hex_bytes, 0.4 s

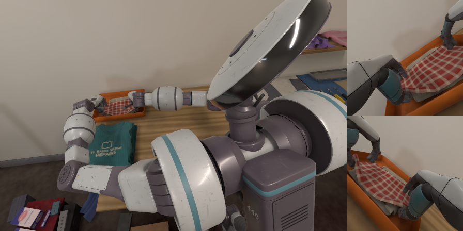R -328 832 957, -11 95 28, -38 -30 87, 50, tips 21 22 154, 30 93 154, 6 93 155. L -550 832 931, -2 96 30, 7 30 -95, 50, tips 22 -23 153, 30 -93 154, 6 -93 155. Base. Camera 1660, -5 71 71, 100 6 0

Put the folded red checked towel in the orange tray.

81A7BB7CD84B7FB7FD93E8008008008008008008008008007FE84E7C77AD7FC81094A800800800800800800800800800800800800
